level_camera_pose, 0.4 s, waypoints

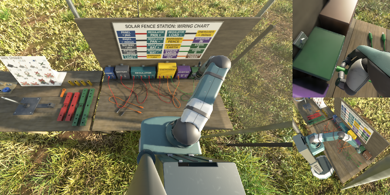R 479 831 642, -43 79 43, 85 52 -10, 0, tips 14 36 105, 19 57 107, 7 45 63. Base. Head 0 64. Camera 896, 0 90 44, 100 0 0
R620708410457579543585552490000t500500500i500500500m500500500 B500500500 E500500

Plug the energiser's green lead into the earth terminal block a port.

R620707412457579543585551490000t506520488i504480487 B500500501
